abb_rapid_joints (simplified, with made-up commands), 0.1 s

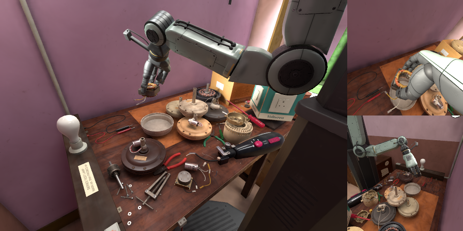R joints -40 -11 118 -28 -85 86, 442 201 215, 14 33 -93, 75 -65 -12, 67, tips 19 13 149, 31 99 150, 8 99 150, -14 52 67. Torso joints 827. Camera -169 356 470, 77 -34 -54, -40 -92 2
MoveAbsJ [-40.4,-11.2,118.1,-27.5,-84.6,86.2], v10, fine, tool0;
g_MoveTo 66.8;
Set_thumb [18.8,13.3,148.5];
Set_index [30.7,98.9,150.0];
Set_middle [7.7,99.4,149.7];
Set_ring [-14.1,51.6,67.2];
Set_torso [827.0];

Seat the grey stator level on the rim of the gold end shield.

MoveAbsJ [-30.8,-12.9,123.5,-20.3,-82.9,71.5], v400, fine, tool0;
g_MoveTo 52.3;
Set_thumb [23.8,52.3,140.6];
Set_index [29.5,78.4,147.1];
Set_middle [7.1,78.6,144.7];
Set_ring [-14.1,51.7,67.2];
